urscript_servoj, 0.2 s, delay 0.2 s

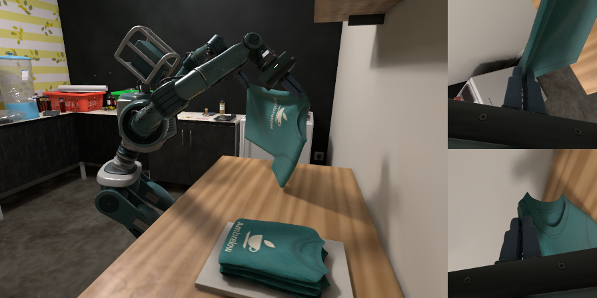R joints 135 60 -103 82 -107 85 -74, 557 -466 1153, 67 -35 -66, -73 -15 -66, 4. L joints 141 -9 -97 65 -81 93 -9, 472 -90 1160, 66 13 -74, -72 -15 -67, 4. Torso joints 246. Base. Camera 241 -1243 1223, 11 95 -29, 99 -11 0
servoj([2.3603, 1.0426, -1.8000, 1.4366, -1.8656, 1.4870, -1.2898]) # right
rq_move(247) # right
servoj([2.4541, -0.1522, -1.6924, 1.1362, -1.4112, 1.6311, -0.1513]) # left
rq_move(246) # left
set_torso([0.246])
set_base([0.000, 0.000, 0.0000])

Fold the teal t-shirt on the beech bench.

servoj([2.3215, 0.9603, -1.7914, 1.4063, -1.8367, 1.4422, -1.2664]) # right
rq_move(254) # right
servoj([2.4619, -0.0678, -1.7136, 1.2277, -1.4133, 1.6516, -0.1096]) # left
rq_move(254) # left
set_base([-0.001, -0.008, -0.0496])
